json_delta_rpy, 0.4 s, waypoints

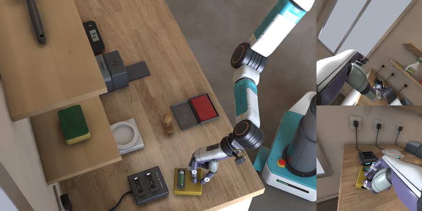R 626 -328 45, 55 0 -84, 15 -98 10, 8, tips 15 36 122, 24 59 122, 6 59 123, -9 32 79, -18 32 70. L 516 44 300, -1 -99 -16, -100 3 -9, 93, tips 15 10 122, 21 -103 119, 4 -105 123, -13 -106 119, -28 -102 98. Camera 1232 -144 1435, -49 -25 -84, -42 91 -3

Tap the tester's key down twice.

{"right": {"position": {"x": -0.3, "y": 0.1, "z": -5.0}, "rotation": {"roll": -0.1, "pitch": 0.1, "yaw": 0.0}, "thumb": {"thumb_x": 0.2, "thumb_y": 0.4, "thumb_z": 0.0}, "index": {"index_x": 0.1, "index_y": 0.2, "index_z": 0.8}, "middle": {"middle_x": 0.0, "middle_y": -0.4, "middle_z": 0.0}, "ring": {"ring_x": -0.8, "ring_y": -0.6, "ring_z": -0.6}, "little": {"little_x": 0.3, "little_y": 0.2, "little_z": 0.4}}, "left": {"position": {"x": -0.2, "y": -0.1, "z": -0.1}}}
